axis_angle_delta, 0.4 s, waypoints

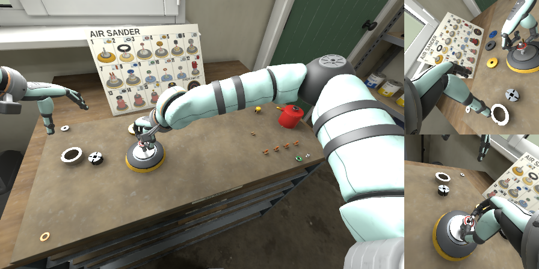R 537 -9 78, -10 23 -97, 91 42 1, 12, tips 14 21 91, 14 55 92, 5 37 55. L 599 150 165, 0 0 -100, -77 64 0, 81, tips 13 10 103, 18 -89 104, 3 -90 105. Base. Head -21 36. Camera 194 -31 478, 61 -29 -74, -35 -93 8

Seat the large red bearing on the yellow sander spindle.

right position: 0.0 0.0 -1.2; gripper: 0.8; thumb: 0.0 0.3 -0.2; index: 0.0 -0.5 -0.2; middle: 0.0 0.0 0.0
left position: 0.0 -0.1 0.0
base: 0.0 0.1 0.1
head: 0.3 0.0
